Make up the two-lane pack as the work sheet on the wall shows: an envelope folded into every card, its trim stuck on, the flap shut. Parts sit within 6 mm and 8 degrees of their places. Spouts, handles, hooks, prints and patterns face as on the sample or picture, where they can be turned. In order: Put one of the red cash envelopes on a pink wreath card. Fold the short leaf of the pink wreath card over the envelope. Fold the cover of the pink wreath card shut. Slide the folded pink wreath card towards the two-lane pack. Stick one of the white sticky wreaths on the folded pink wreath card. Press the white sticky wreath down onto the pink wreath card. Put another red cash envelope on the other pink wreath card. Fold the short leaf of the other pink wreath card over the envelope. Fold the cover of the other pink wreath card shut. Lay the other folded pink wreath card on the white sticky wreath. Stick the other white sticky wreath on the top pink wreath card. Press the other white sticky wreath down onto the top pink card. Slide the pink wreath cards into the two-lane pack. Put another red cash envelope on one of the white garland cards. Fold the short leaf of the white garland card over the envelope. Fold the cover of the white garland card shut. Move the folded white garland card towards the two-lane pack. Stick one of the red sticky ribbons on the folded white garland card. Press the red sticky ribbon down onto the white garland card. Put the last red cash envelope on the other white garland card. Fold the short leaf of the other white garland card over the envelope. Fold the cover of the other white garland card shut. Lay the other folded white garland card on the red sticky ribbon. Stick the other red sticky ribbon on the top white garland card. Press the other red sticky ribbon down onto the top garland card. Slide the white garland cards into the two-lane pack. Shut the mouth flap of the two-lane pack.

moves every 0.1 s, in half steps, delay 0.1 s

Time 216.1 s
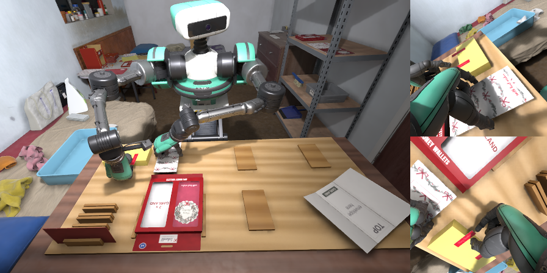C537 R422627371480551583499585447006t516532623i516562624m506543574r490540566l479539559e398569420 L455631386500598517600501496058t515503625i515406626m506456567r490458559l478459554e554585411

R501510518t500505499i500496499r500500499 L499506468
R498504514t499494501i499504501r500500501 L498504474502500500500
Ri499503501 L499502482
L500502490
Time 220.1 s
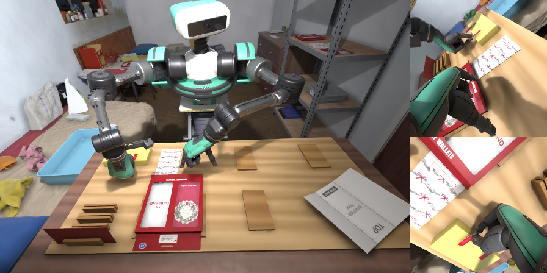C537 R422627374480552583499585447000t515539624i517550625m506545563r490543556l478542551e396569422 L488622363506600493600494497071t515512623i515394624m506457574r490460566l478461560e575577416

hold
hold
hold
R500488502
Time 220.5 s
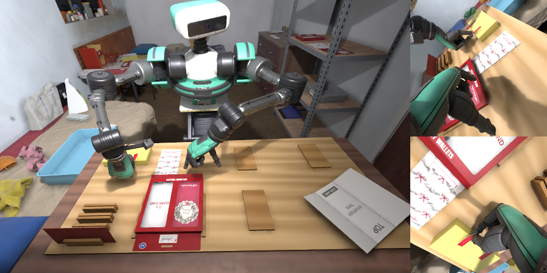C537 R422627374480552583499585447000t515539624i517550625m506545563r489543556l478542550e396569422 L489622363506600492600494497071t515512623i515394624m506457574r490460566l478461560e575577416

R500478500
R502464500498506500500
R504456497496514501500
R512458496492532503500
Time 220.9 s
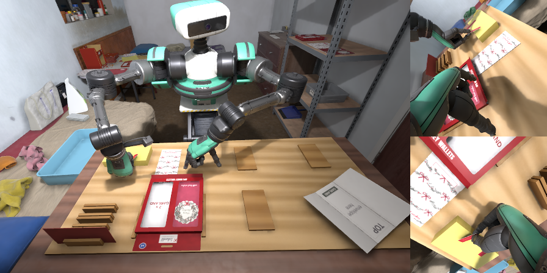C537 R422623374482552583498585447000t515539624i517550625m506545563r489543556l478542550e395567422 L489622363506600492600494497071t515512623i515394624m506457574r490460566l478461560e575577416

R519472493490550504500e490482512
R529484491486564504500
R535490488485570506500
R543494489485572508500
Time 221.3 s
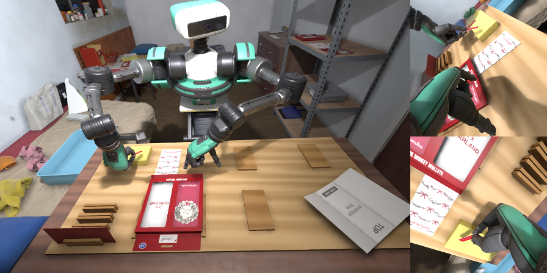C537 R428618372510559580476580445000t515539624i517550625m506545563r489543556l478542550e393565424 L489622363506600492600494497071t515512623i515394624m506457574r490460566l478461560e575577416

R549496488485574510500
R553496489486574512500
R553498489488574514500e500484502
R553502489490574516500t503510496
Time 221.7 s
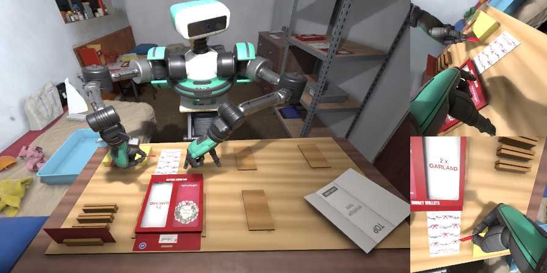C537 R439617369541568561445572457000t515539624i517550625m506545563r489543556l478542550e391563426 L489622363506600492600494497071t515512623i515394624m506457574r490460566l478461560e575577416

R549506490493574517500
R541514493495572517500
R534518497497566517500
R526518498500552512500
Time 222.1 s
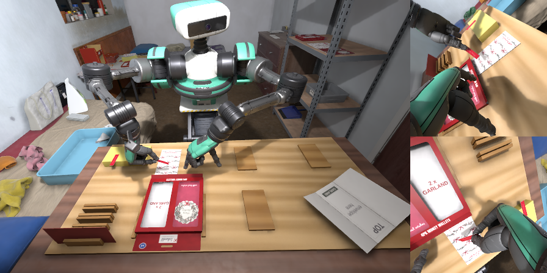C537 R449620367556576532423562487000t515539624i517550625m506545563r489543556l478542550e393562424 L489622363506600492600494497071t515512623i515394624m506457574r490460566l478461560e575577416

R518512499499536508500
R508506499501518504500
hold
R500500500500500500500
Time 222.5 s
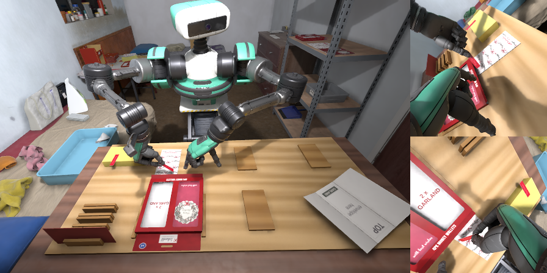C537 R452622366557579520418558504000t515539624i517550625m506545563r489543556l478542550e395562423 L489622363506600492600494497071t515512623i515394624m506457574r490460566l478461560e575577416

hold
hold
Lt505497501i501498499m500500501
Lt534476502i503487494m499501515r500501505l501500501
Lt557446489i506477488m497472545r499491535l500500514
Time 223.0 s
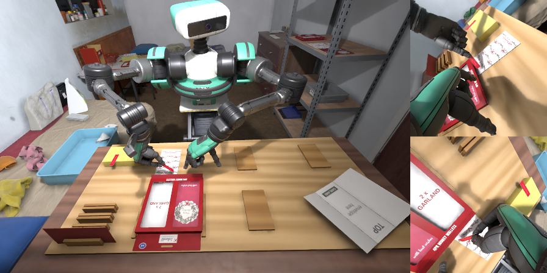C537 R452622366557579520419558504000t515539624i517550625m506545563r489543556l478542550e395562423 L489622363506600492600494497066t525507625i516393623m506458578r490460567l478461560e575577416

Lt553420469i509466476m497419544r494449554l493477541
Lt515412454i508475481m499398514r493405531l483435536
Lt486435462m501423486r494411500l479422511
Li503494494l487441486
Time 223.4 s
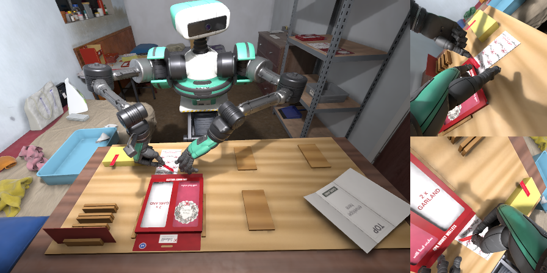C537 R452622366557579520419558504000t515539624i517550625m506545563r489543556l478542550e395562423 L489622363506600492600494497033t572410581i525363604m504360614r483376614l463404603e575577416

Lt487490496i501499499m500493495r500486491
Lt495502505i502502502m500519511r501507505l500494495
Ri501491496 Lt492511513i502513511m500576514r503550517l503522514
Rt502509496i501492496 Lt485516516i502526517m501603476r506592492l512566510
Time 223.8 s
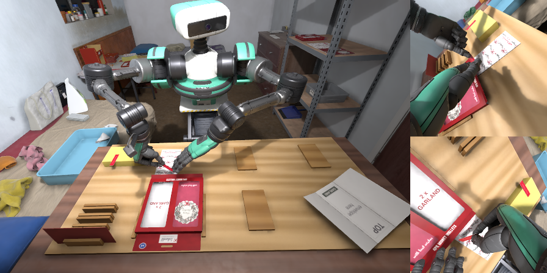C537 R452622366557579520419558504000t515539624i517550625m506545563r489543556l478542550e395562423 L489622363506600492600494497014t557403583i527365607m504381623r484378615l460385592e575577416

Rt503510496i501492497 Lt477518513i502518512m501579442r506585452l518580477
Rt503509496i501493497 Lt481513505i501511506r503546439l513555452
Rt503509497 Lt489506502i500507503r501509461
Lm500499493l502500482
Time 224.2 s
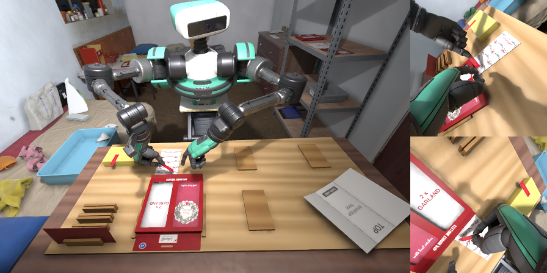C537 R452622366557579520419558504000t516539623i517550625m506545563r489543556l478542550e395562423 L489622363506600492600494497000t533420594i529386620m505460566r490462562l477463560e575577416

Lt500502500r500500497l501499495
R500502500503502504500 L498500500
R504508499508506509500i502492497 L496502501r500500499
R506514497512508512500t503508497i502493497 L488510500
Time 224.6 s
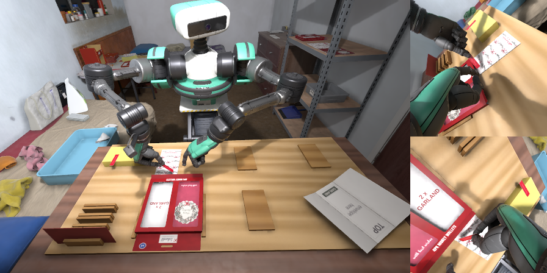C537 R452622366556580520418557505000t516539623i517550625m506545563r489543556l478542550e395562423 L489622363506599492600494497000t533422594i529390621m505459564r490462559l478463555e575577416

R504520497512510512500t503509497i502491497 L476520500
R496524499510508511500e520500489 L465526499
R488526500 L458530501
R484524501 L456528501
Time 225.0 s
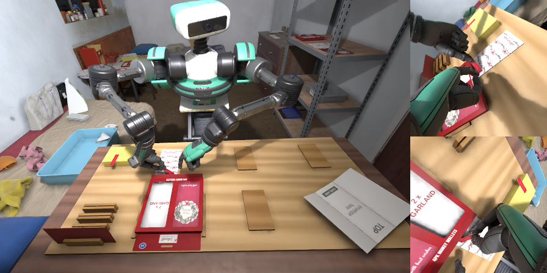C537 R451627365551583524414549514000t516539623i519550625m506545563r489543556l478542550e401563419 L483627362506600492600494497000t533422594i529390621m505459564r490462559l478463555e570580414

R486524502 L458524503
R490522502t502511497 L468520501
R494518501 L480520501
R498510500 L492520501
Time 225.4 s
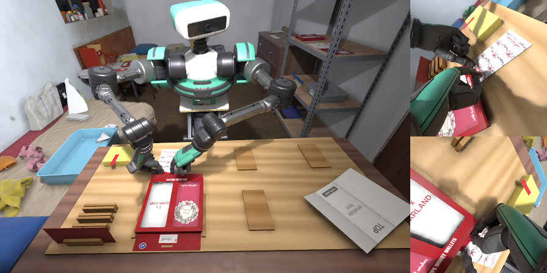C537 R449632365551583523414549514000t516539624i519550625m506545563r489543556l478542550e399565420 L476631362506599492600494497000t533422594i529390621m505459564r490462559l478463555e565582412

R500504500 L502518500
R500500500 L506516501e502500500
L506514501
L504514501i500502501
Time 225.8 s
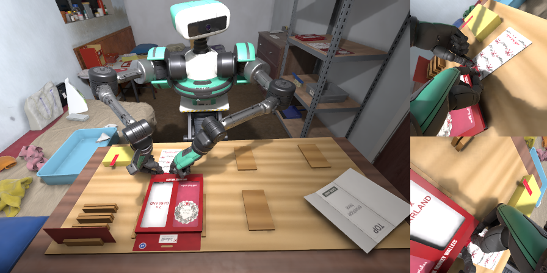C537 R449632365551583523414549514000t516539624i518550625m506545563r489543556l478542550e399565420 L476633362505600492600495497000t533422594i529388620m505459564r490462559l478463555e565583413

Li500504501
Li500505502
hold
hold
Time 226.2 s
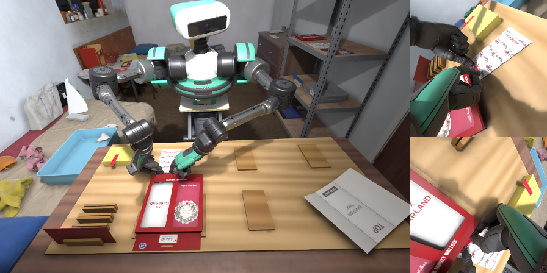C537 R449633366551583523414549514000t516539624i518550625m506545563r489543556l478542550e399565420 L476634362503600492600496497000t533422594i529387620m505459564r490462559l478463555e566583413

Rt501505498i500495498 Li500506502
R502498500t500499500i500499500 Li500507503
Ri500501500
R504498499t500499500i500502500 Li500508503
Rt500498500i500503500
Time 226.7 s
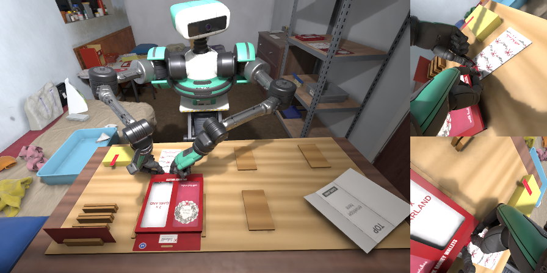C537 R449632366551583523414549514000t516538624i518551626m506545563r489543556l478542550e400565420 L476634362503600492600497497000t533422594i529388621m505459564r490462559l478463555e566583413

R504498497t500497500i500503500
R504498497t500495500i499509500m500499504r500498504l500499503 Li500508503
Rt499496500i498510499m500499507r500499504 Li500509503
Ri498509499m500499508r500498507l501498506
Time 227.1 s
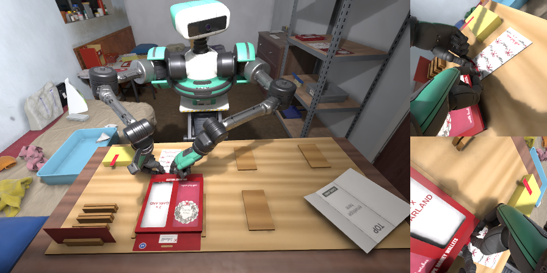C537 R450632365551583523414549514001t516534624i518557625m506544565r490542558l478541552e400565419 L476634363503600492600497498000t533422594i529388621m505459564r490462559l478463555e566583413

R496498499i497508500m500500503l501499503
R488498500i497507501m500500502r500500504l501498503 Li500510503
R484498501i497506501m500500502r500500502l501499503 Li500511503
R478498502i497505501r500500502 Li499511503
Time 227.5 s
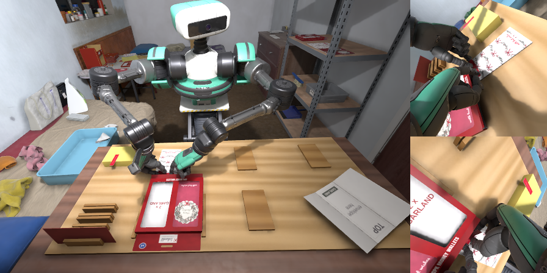C537 R450632365551583523414549514005t515533624i516561624m506543571r490541563l478539557e400565420 L476634363503600492600497498000t533422594i529388620m505459564r490462559l478463555e566583413

R474496500i498505502m500500502 Li499512504
R470494501i498504502m500500502r500500502l500500501
R472492501i498502501 Li499512504
R474492500 Li499512504
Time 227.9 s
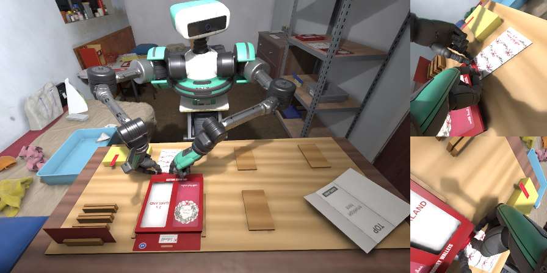C537 R444631366551583523414549514007t515532624i515566626m506543573r490541566l479539559e396565422 L476634363503600492600497497000t533422594i529389621m505459564r490462559l478463555e566583413

R482492499i500496499 Li499513504
R490496500i501495499
Li499513504
hold
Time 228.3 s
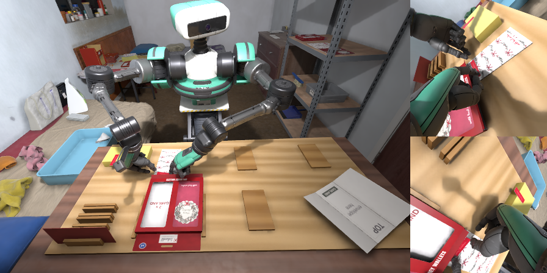C537 R441630366551583523414549514005t515532624i515562625m506543574r490541566l479539559e395564423 L476634363503600492600497497000t533422594i529389621m505459564r490462559l478463555e566583413

Li499514504
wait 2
R500500498
Li499514505
Li499515505
hold
Li499514504
hold
R502500498
R495494497t500493500i499506500 L504504499
R484480499 L498488500i499513503
